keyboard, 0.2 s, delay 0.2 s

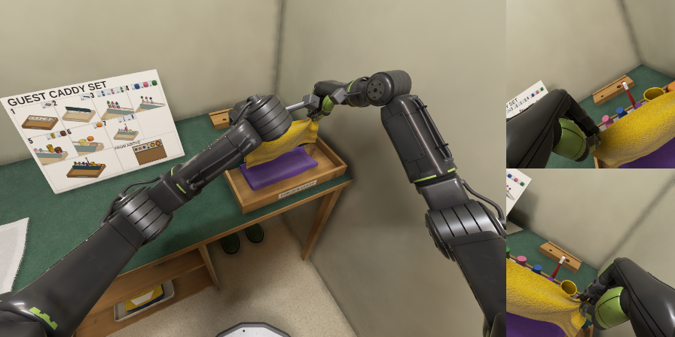R 171 384 559, -25 94 23, -38 -31 87, 0, tips 15 31 124, 23 46 124, 4 45 125, -13 47 122, -28 49 109. L 0 386 483, 0 95 32, 39 29 -87, 1, tips 14 -31 124, 17 -47 124, 5 -46 125, -13 -47 122, -28 -49 109. Base. Head 0 48. Camera 600, 0 75 67, 100 0 0

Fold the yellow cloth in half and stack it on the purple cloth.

R> a1 f1 w4 L> a1 w3 x1
